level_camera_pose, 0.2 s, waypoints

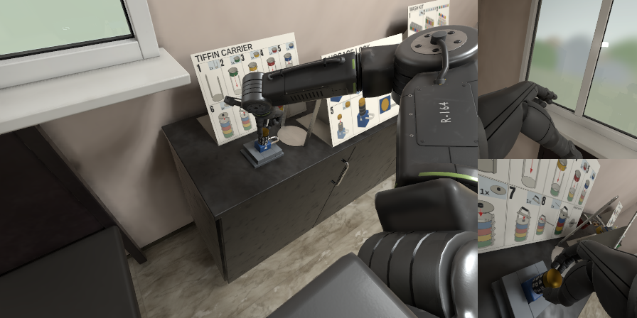R 77 422 528, 0 100 0, 50 0 87, 31, tips 12 18 104, 21 61 105, 6 62 105, -8 33 52, -18 33 47. L -456 -3 -27, -9 46 88, 94 34 -9, 81, tips 13 10 103, 18 -89 104, 3 -89 105, -11 -90 102, -24 -88 86. Base. Head -32 46. Camera 525, 0 72 69, 100 0 0
R519606382500600500550500587031t500500500i500500500m500500500r500500500l500500500 L386499243491546588594534491081t500500500i500500500m500500500r500500500l500500500 B500500500 E500500

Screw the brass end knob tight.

R520605382500600500466500594031i500499500r500500501l501500502 L386499243491546588594534492081 E504498
